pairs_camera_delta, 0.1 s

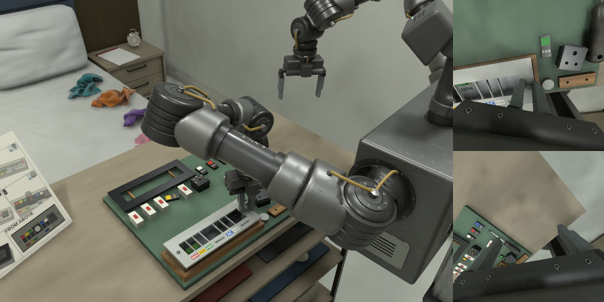R 230 -180 1269, 0 81 58, 99 -7 10, 110. L 54 152 1107, -1 81 58, 95 -18 26, 16. Base. Camera 848, 0 -81 -59

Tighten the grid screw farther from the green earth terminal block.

R: position x=+0 y=+0 z=+0 | L: position x=+0 y=+0 z=+0 rotation rx=+0.0 ry=+1.8 rz=+1.3 grip=-16 | base forward=+0 left=+0 turn_left=+0.0
